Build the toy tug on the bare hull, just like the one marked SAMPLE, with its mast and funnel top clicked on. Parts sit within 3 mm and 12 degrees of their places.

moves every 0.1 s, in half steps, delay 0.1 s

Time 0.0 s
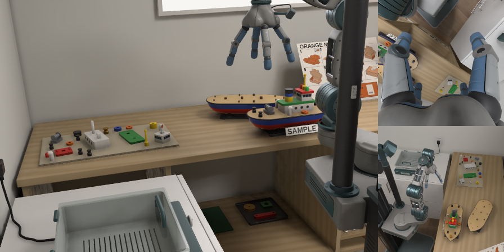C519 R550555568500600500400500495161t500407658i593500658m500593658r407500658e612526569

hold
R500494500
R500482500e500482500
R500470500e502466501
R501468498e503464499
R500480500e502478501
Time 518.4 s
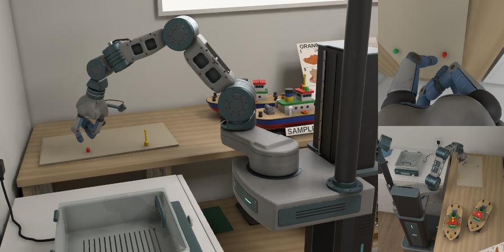C519 R404621595468594515441493419030t500476657i477500597m500524658r514500631e491534570

R496494503488514480500t500506498i545500558m500489496r476500520
R493492501484520471500t500502500i541500546m500498500r486500508
R493492501480524466500t500506498i514500511m500491496r505500498
R495492502481522469500t500511495i490500495m500485492r514500492
R496494503486516476500t500499501i503500501m500503501r496500501
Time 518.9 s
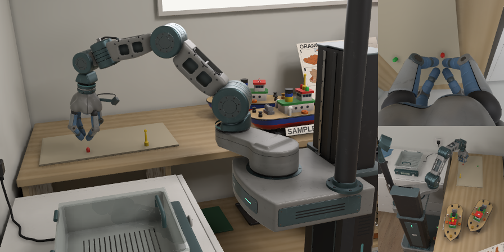C519 R403619595488599506430496429018t500481657i518500656m500518656r484500656e479540571

R499496502492508486500i506500503
hold
Rt500497501
hold
hold
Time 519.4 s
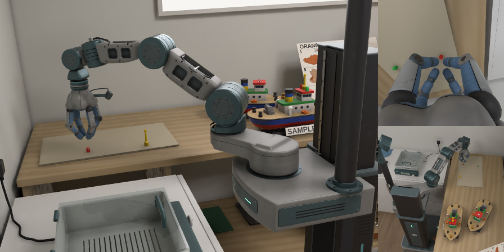C519 R403618595500600500424500435022t500480657i520500657m500520657r480500657e472547573

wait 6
R500514500
R500530500
R502544501
R502548501e501514507
R502542501
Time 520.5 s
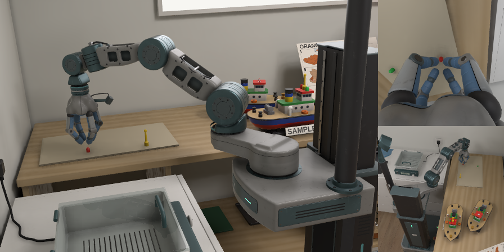C519 R403625595500600500424500434022t500479657i520500657m500520657r480500657e471549574

R500530500
R501516498
hold
hold
R500500500
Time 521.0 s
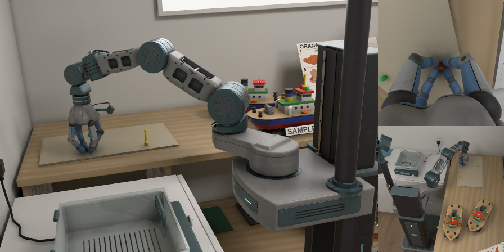C519 R404631595500600500424500435022t500479657i520500657m500520657r480500657e471550574

hold
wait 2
Rt500505500i495500500m500496500r504500500
hold
Rt500505500i495500500r504500500
Rt500505500i495500500m500496500r504500500
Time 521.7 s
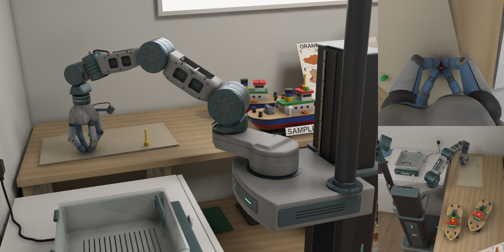C519 R404631595500600500424500434015t500484657i517500657m500517657r483500657e471550574

Rt500505500i495500500m500496500r504500500
Rt500505500i495500500m500496500r505500500
Rt500502498i497500498m500497498r503500498
Rt500505497i492500495m500493496r507500496
Rt500507495i488500492m500488493r512500493
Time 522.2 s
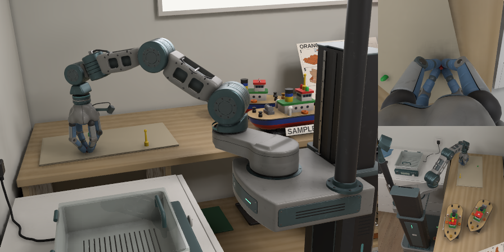C519 R404631595500600500424499435010t500487658i514500658m500515658r485500658e471550574

Ri488500493
Rt500507496r511500494
hold
hold
R500496500
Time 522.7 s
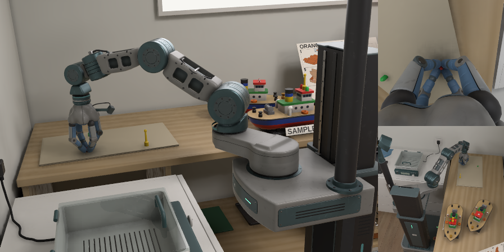C519 R404631595500600500424500434008t500488657i513500657m500515657r486500657e471550574

R500494500
R500490500
R500488500
R500486500
R500488500
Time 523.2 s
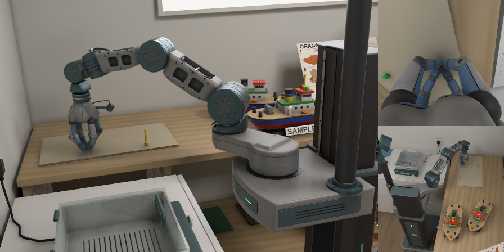C519 R404628595500600500424499435008t500488657i513500657m500515657r486500657e471549574

hold
hold
hold
R507484504500502500500
R519468511500504500500
R546460525500508500500
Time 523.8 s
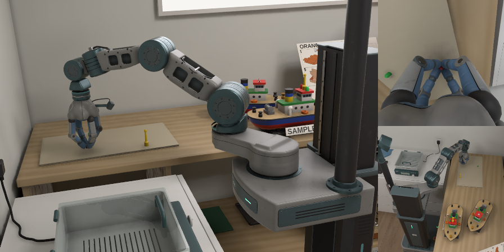C519 R404626595500600500424500435008t500488657i513500657m500515657r486500657e472548574

R570462539501514498500
R591460550500520500500
R603460557500526500500
R610462561498530499500
R609464560499530497500e587466525
